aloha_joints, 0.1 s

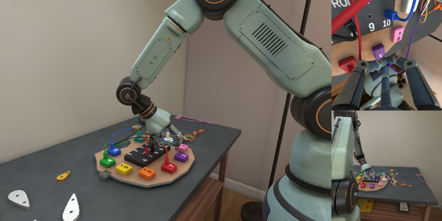R joints -16 30 103 154 -74 -21, 351 14 847, -40 -51 -76, -45 -61 65, 3, tips 0 -7 144, 11 2 145, -10 2 145. Torso joints 189. Base. Camera 34 569 1143, 53 -80 -27, -83 -56 3
[-0.287, 0.530, 1.792, 2.691, -1.289, -0.359, 0.02, 0.000, -0.007, 0.144, 0.011, 0.002, 0.145, -0.010, 0.002, 0.145, 0.189, 0.000, 0.000, 0.000]

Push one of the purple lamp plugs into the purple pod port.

[-0.286, 0.556, 1.773, 2.690, -1.300, -0.362, 0.06, 0.000, 0.005, 0.136, -0.013, -0.007, 0.129, 0.014, -0.008, 0.129, 0.189, 0.000, 0.000, 0.000]
